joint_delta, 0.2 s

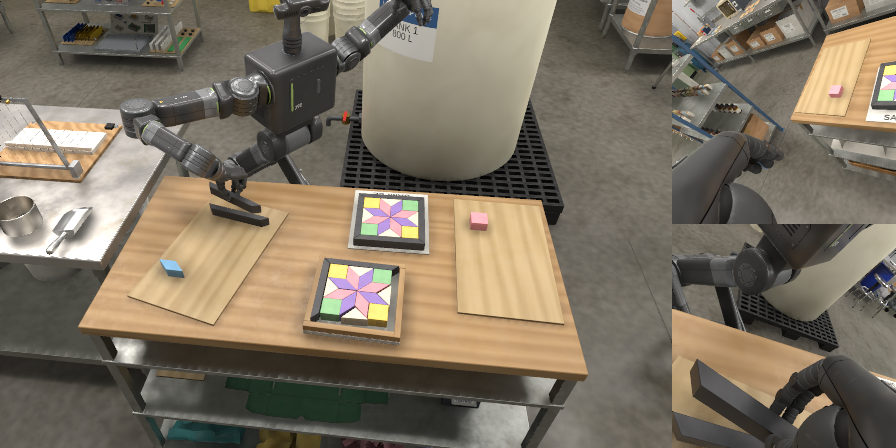R joints 74 104 -67 110 132 -94 -96, 240 -430 104, 0 0 -100, -25 97 0, 14, tips 15 33 124, 24 61 125, 7 61 126, -10 42 56, -22 42 51. L joints 163 62 -86 107 115 -115 51, 264 288 452, 0 0 -100, -100 0 0, 96, tips 15 12 123, 21 -106 124, 4 -106 125, -13 -107 122, -28 -104 102. Torso joints 241. Base. Camera 1339 -990 1100, -54 48 -69, 67 74 -1

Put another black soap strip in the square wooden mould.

R498521491451506529530486t501519494i499491497m499490495r500500500l501500500
